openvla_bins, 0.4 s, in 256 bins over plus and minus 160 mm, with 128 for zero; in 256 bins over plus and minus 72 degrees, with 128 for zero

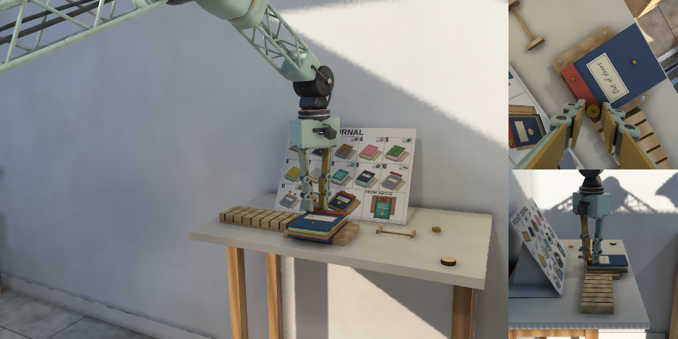R 178 92 1263, 5 98 19, -94 11 -32, 30. Base. Camera 423, -4 -98 -19

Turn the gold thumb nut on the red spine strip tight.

128 128 128 125 68 116 44 128 128 128
